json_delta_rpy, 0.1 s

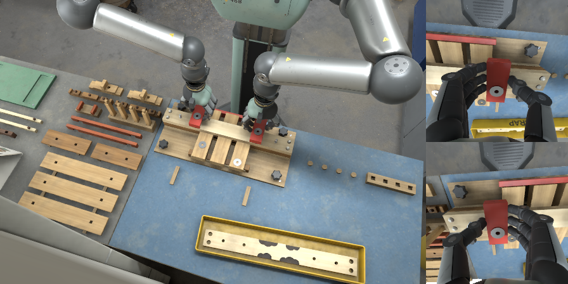R 346 -121 103, -1 0 -100, -1 100 0, 35, tips 0 -27 144, 23 26 146, 0 26 146, -23 25 147. L 346 94 104, 0 1 -100, 0 100 1, 35, tips 0 28 144, 23 -25 147, 0 -25 146, -23 -25 147. Base. Camera 898 125 1064, -42 -15 -90, -29 96 -3

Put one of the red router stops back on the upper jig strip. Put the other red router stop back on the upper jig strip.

{"right": {"position": {"x": 0.1, "y": 0.2, "z": -2.1}, "grip": 0.16}, "left": {"position": {"x": 0.2, "y": 0.2, "z": -2.6}, "grip": 0.16}}
